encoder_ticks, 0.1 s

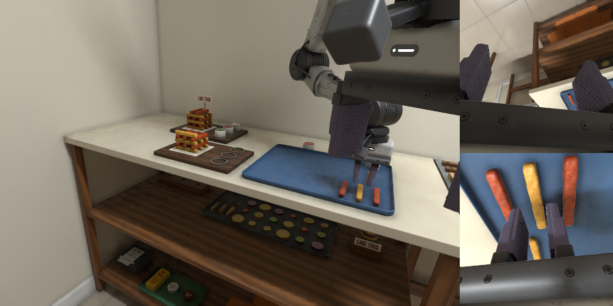R joints -1 25 -81 105 3 -80 45, 85 -56 58, 0 0 -100, 60 -80 0, 24. L joints 29 36 -44 104 46 -100 44, 461 229 265, 0 0 -100, 0 -100 0, 94. Torso joints 671. Base. Camera 680 353 346, -42 -84 -35, -90 44 4
2037,2338,1121,3248,2081,1135,2559,24,2379,2463,1549,3236,2573,915,2551,94,671,0,0,2048

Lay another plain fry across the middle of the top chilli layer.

2038,2337,1121,3241,2082,1141,2557,24,2379,2463,1549,3236,2573,914,2551,94,671,0,0,2048
